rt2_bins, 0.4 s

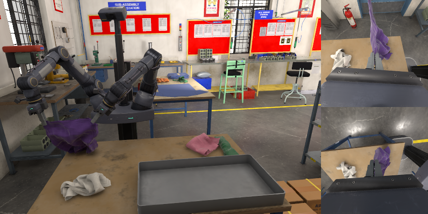R 512 -371 252, -7 14 -99, -100 0 7, 2. L 511 -115 249, -5 -66 -75, -99 13 -5, 2. Base. Camera 1581 164 665, -95 7 -32, 9 100 -3

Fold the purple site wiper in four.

0 170 128 92 128 116 128 255 170 128 91 127 116 127 255 128 128 128
